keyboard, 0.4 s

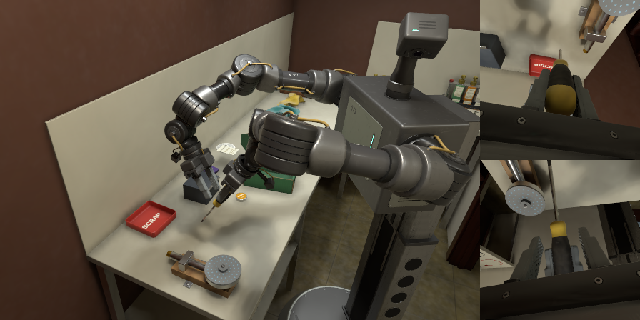R -70 641 839, 45 85 -28, 37 11 92, 50. L -33 641 819, -47 87 16, -44 -7 -90, 29. Base. Camera 908, 1 53 85, 100 -3 0

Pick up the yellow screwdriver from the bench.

R> a15 r14 w67 k13 q20 j18 L> x29
